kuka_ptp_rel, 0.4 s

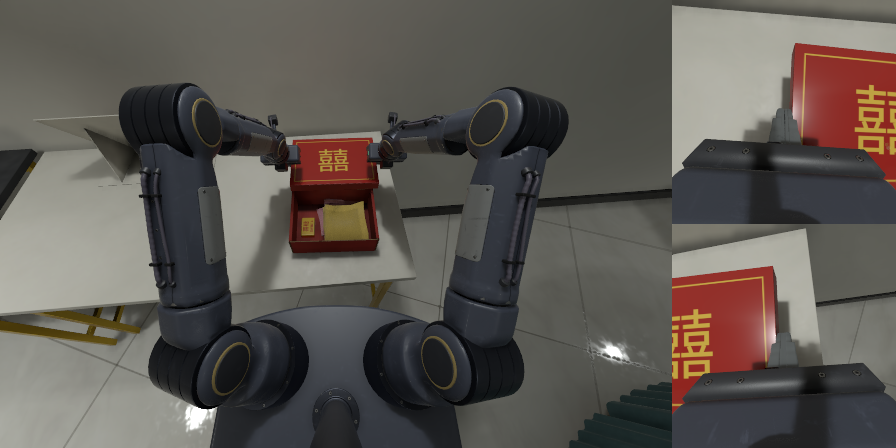R joints -6 53 -3 83 -44 19 36, 658 -142 131, 50 7 -86, 6 -100 -5, 0. L joints -14 52 -17 86 -24 14 25, 648 159 131, 50 -4 -86, 1 -100 5, 0. Torso joints 562. Base. Head 0 60. Camera 41 0 779, 50 0 -87, 0 -100 0

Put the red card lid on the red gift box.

R: GRIP(2.7)
L: GRIP(5.0)
SET_base({forward -16.7, left 0.0, turn_left 0.00})
